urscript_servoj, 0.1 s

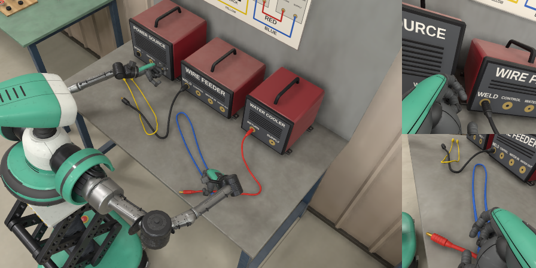R joints 53 89 -53 84 134 -78 -53, 407 -436 53, -34 27 -90, 68 73 -3, 12, tips 17 28 107, 17 66 108, 6 44 74, -10 40 67, -21 39 59. L joints 55 32 -40 88 44 -37 66, 699 77 114, 31 -76 -57, -95 -26 -16, 25, tips 16 -19 107, 17 -74 108, 6 -44 75, -10 -40 66, -22 -39 60. Torso joints 199. Base. Camera -186 -925 1398, 47 40 -79, 67 -74 2
servoj([0.9205, 1.5588, -0.9211, 1.4629, 2.3335, -1.3617, -0.9169]) # right
rq_move(223) # right
set_thumb([0.017, 0.028, 0.107]) # right
set_index([0.017, 0.066, 0.108]) # right
set_middle([0.006, 0.044, 0.074]) # right
set_ring([-0.010, 0.040, 0.067]) # right
set_little([-0.021, 0.039, 0.059]) # right
servoj([0.9559, 0.5638, -0.6930, 1.5354, 0.7710, -0.6489, 1.1517]) # left
rq_move(189) # left
set_thumb([0.016, -0.019, 0.107]) # left
set_index([0.017, -0.074, 0.108]) # left
set_middle([0.006, -0.044, 0.075]) # left
set_ring([-0.010, -0.040, 0.066]) # left
set_little([-0.022, -0.039, 0.060]) # left
set_torso([0.199])
set_base([0.000, 0.000, 0.0000])

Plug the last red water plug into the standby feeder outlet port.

servoj([0.9051, 1.5831, -0.9343, 1.5057, 2.3423, -1.3204, -0.9100]) # right
set_index([0.017, 0.067, 0.108]) # right
set_middle([0.006, 0.044, 0.075]) # right
servoj([0.9554, 0.5645, -0.6927, 1.5366, 0.7708, -0.6490, 1.1522]) # left
rq_move(190) # left
set_thumb([0.016, -0.019, 0.106]) # left
set_middle([0.006, -0.043, 0.075]) # left
set_little([-0.021, -0.040, 0.060]) # left
set_base([0.000, 0.000, 0.0002])
